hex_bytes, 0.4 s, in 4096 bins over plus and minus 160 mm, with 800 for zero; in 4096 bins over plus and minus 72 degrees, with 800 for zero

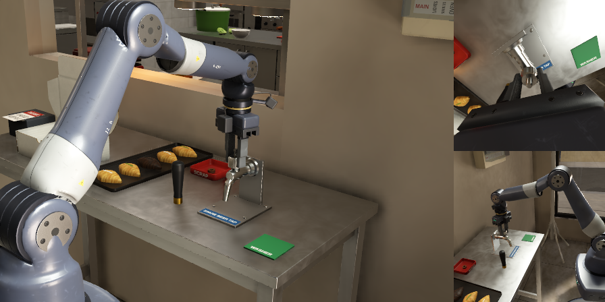R 33 439 1213, 0 100 1, 58 1 -81, 34. Base. Camera 576, 1 33 95, 100 -3 0

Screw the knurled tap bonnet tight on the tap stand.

8017F98007FE8029E4FC9800800800
